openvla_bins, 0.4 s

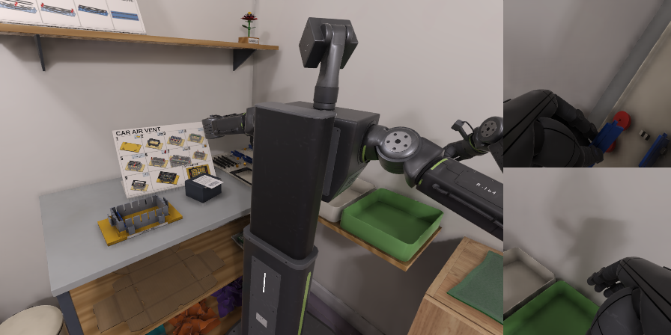R 582 -11 813, -48 66 58, 54 -30 79, 81, tips 13 -10 103, 18 89 104, 3 90 105, -11 90 102, -24 88 86. L 15 -123 1499, -7 83 55, -88 21 -42, 1, tips 13 -33 105, 20 -46 106, 5 -46 106, -8 -35 53, -18 -33 48. Base. Camera 578, 4 -92 -40

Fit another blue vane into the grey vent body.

128 128 128 128 128 128 255 128 128 128 128 128 128 128 128 128 128 128 128 128 128 128 163 141 69 122 169 147 0 128 128 128 128 128 128 128 128 128 128 128 128 128 128 128 128 128 128
